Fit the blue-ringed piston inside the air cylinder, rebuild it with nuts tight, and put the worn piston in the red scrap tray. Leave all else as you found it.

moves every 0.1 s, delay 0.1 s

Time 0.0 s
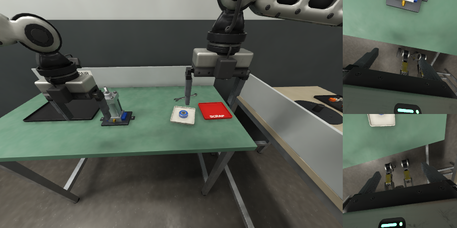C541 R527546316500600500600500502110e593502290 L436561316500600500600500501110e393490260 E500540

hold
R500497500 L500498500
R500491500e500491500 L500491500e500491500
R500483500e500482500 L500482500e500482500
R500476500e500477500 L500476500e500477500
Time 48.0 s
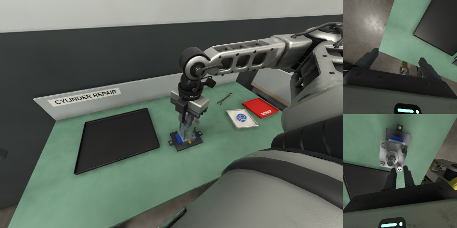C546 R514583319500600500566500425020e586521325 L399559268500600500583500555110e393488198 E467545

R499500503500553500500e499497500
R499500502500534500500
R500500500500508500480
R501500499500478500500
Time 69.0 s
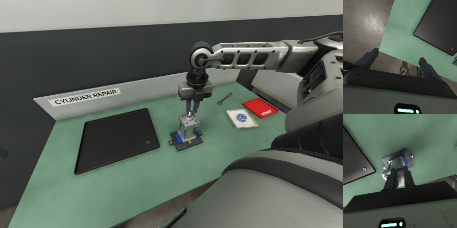C546 R521583336500600500600500509020e592525321 L399560268500600500583500555110e393488198 E467545

R502499499500556501500
R502500499500557500500
R502500499500557500500
R501500498500556500500e501498499
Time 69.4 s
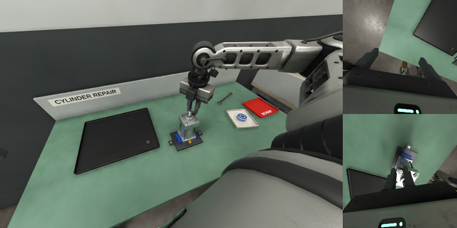C546 R522583336500600500573500432020e593525320 L399559268500600500583500555110e393488198 E467545

R501500498500552500500
R500500498500533500500
R500500499500509500480
R500500501500479500500
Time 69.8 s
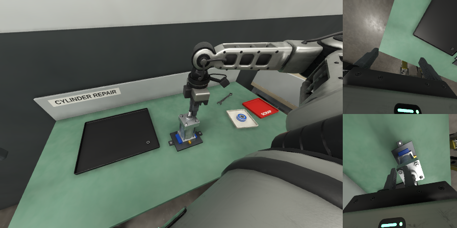C546 R523583335500600500513500401020e593525320 L399560268500600500583500555110e393488198 E467545

R500500502500456500500
R499500502500445500500
R499500502500443500500e497496501
R498500502500443500500
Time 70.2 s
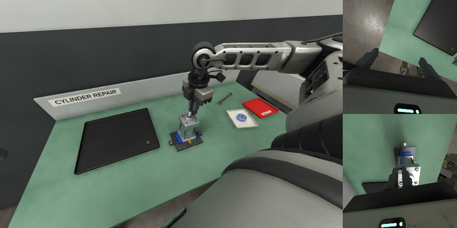C546 R522583336500600500560500420012e593525320 L399560268500600500583500555110e393488198 E467545

R498500501500444500500
R498500501500444500500
R497500500500444500500
R497500500500444500500
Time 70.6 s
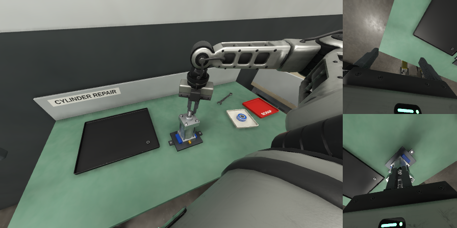C546 R522583336500600500600500492012e592524321 L399559268500600500583500555110e393488198 E467545

R497500500500447500500
R498500500500466500500e498497501
R499500500500491500510
R500500501500521500508
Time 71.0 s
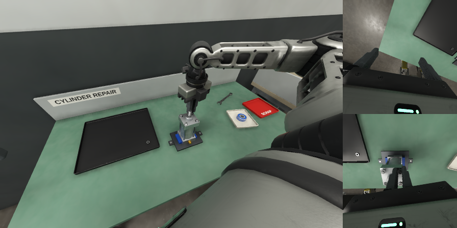C546 R521583336500600500582500558012e591524321 L399559268500600500583500555110e393488198 E467545

R502500501500545500500
R503500500500555500500
R503500500500556500500
R502500500500556500500e503498498
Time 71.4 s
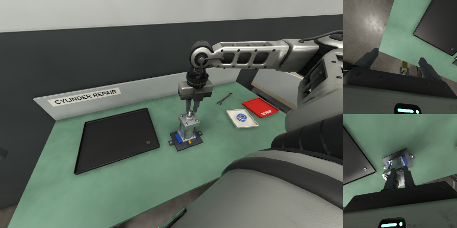C546 R521583336500600500600500509020e592525321 L399559268500600500583500555110e393488198 E467545

R502500499500557500500
R502500498500557500500
R502500498500556500500
R501500498500556500500
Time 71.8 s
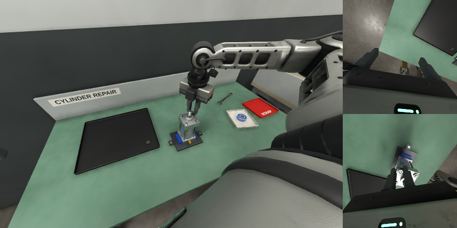C546 R522583336500600500573500432020e593525320 L399560268500600500583500555110e393488198 E467545

R501500498500553500500e500497499
R501500499500534500500
R500500500500508500480
R499500501500478500500
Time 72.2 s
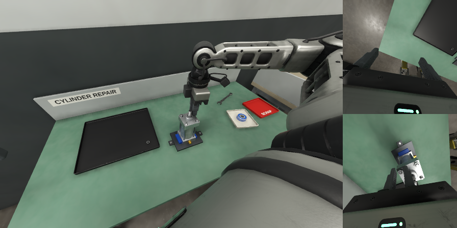C546 R523583335500600500512500401020e593524320 L399559268500600500583500555110e393488198 E467545

R499500502500456500500
R498500502500446500500
R498500502500444500500
R498500501500443500500
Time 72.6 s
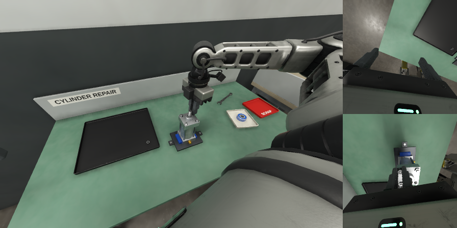C546 R522583336500600500560500420012e593525320 L399559268500600500583500555110e393488198 E467545

R497500501500443500500e499496501
R497500500500443500500
R497500500500444500500
R497500499500444500500
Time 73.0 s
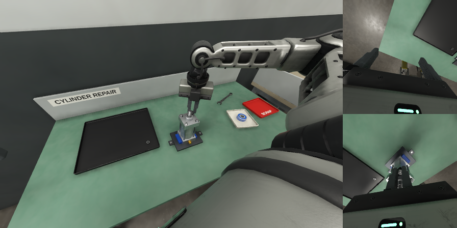C546 R522583336500600500600500492012e592524321 L399559268500600500583500555110e393488198 E467545

R497500499500447500510
R498500499500466500508
hold
hold
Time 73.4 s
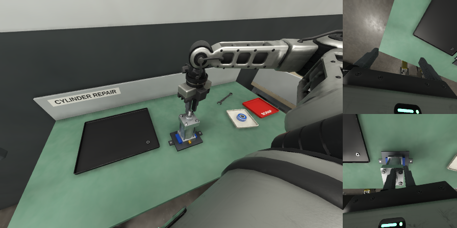C546 R521583336500600500581500558020e591525321 L399559268500600500583500555110e393488198 E467545

hold
hold
R502500501499523500500
R503501501499547501500e503497497
R503501501500556500500
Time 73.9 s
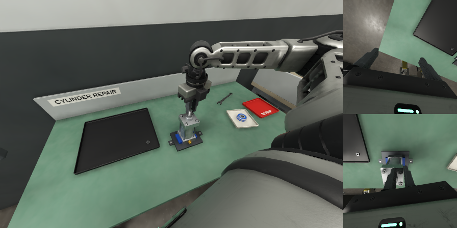C546 R521583336500600500588500548020e592525321 L399559268500600500583500555110e393488198 E467545

R502500500500556500500
R502500500500556500500
R503500499500557500500
R502500498500557500500
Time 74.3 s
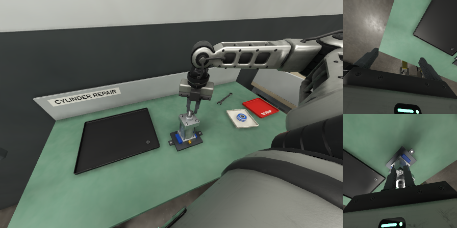C546 R522583336500600500595500468020e593524320 L399559268500600500583500555110e393488198 E467545

R501500498500556500500
R501500498500556500500e501498499
R501500498500553500500
R501500499500533500500
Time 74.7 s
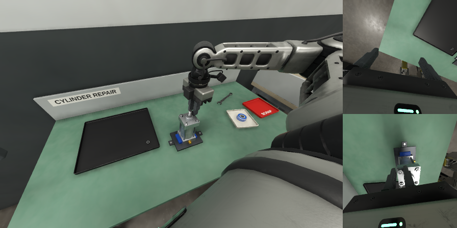C546 R523583335500600500539500408020e593525320 L399559268500600500583500555110e393488198 E467545

R500500500500508500480
R499500501500479500500
R499500502500456500500
R499500502500445500500
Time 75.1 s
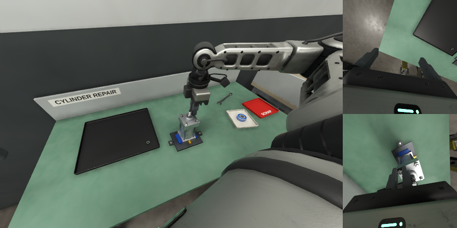C546 R523583335500600500524500403012e593525320 L399560268500600500583500555110e393488198 E467545

R498500502500444500500e498496501
R498500501500444500500
R498500501500443500500
R498500500500443500500
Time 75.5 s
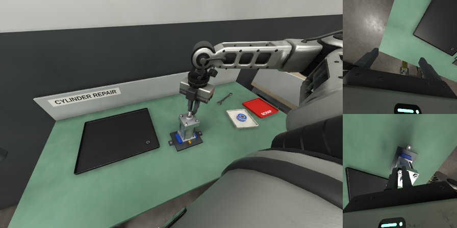C546 R522583336500600500582500442012e593524320 L399560268500600500583500555110e393488198 E467545

R498500500500444500500
R498500499500444500500
R498500499500447500500e499499501
R499500499500466500500
